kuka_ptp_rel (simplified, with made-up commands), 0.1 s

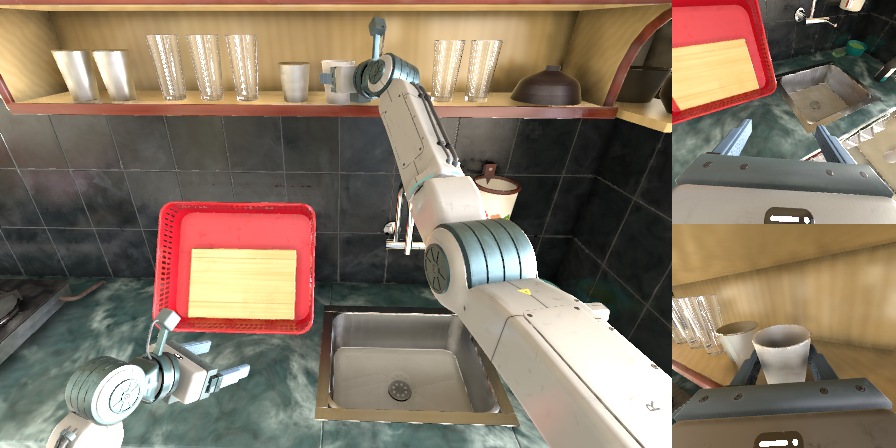R joints 88 -13 32 26 -37 157, 972 25 872, 88 48 -7, 48 -88 0, 62. L joints 7 18 125 37 -76 167, 573 227 434, 71 -40 -57, -50 -87 0, 92. Torso joints 940. Head 2 29. Camera 147 5 960, 87 3 -49, 3 -100 0

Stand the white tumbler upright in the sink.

R: PTP_REL {A1 0.18, A2 0.03, A3 -0.03, A4 -0.02, A5 -0.13, A6 0.09}
R: GRIP(59.0)
